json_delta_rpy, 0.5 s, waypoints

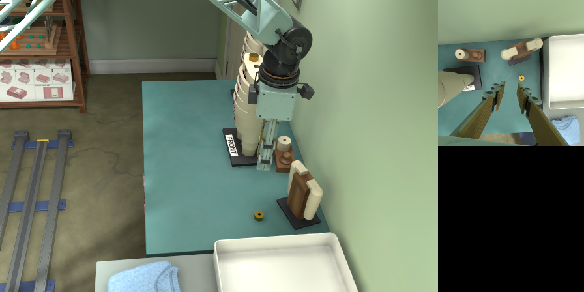R 859 -313 182, 0 0 -100, -78 -63 0, 36. Base. Camera 86 -809 1010, 57 48 -66, 68 -73 7

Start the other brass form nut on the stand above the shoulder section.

{"arm": {"position": {"x": -33.1, "y": -37.7, "z": -115.8}, "rotation": {"roll": -0.1, "pitch": 0.1, "yaw": 27.4}}, "base": {"forward": 0.1, "left": -0.1, "turn_left": 0.0}}
